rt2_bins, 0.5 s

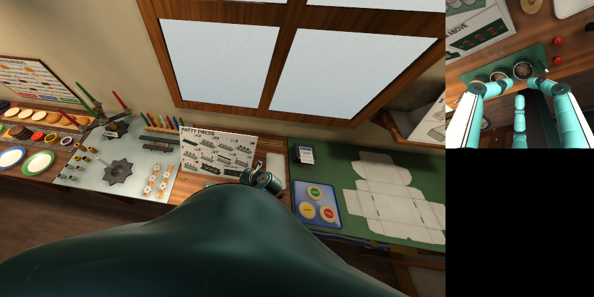R 321 -70 143, -7 4 -100, -78 -62 3, 29, tips 0 -23 152, 20 11 152, -20 12 152. Base. Camera 96 12 887, 50 9 -86, 17 -99 0

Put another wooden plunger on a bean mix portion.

0 200 74 106 129 133 104 203 128 128 128 128 128 128 128 128 128 128 128 128
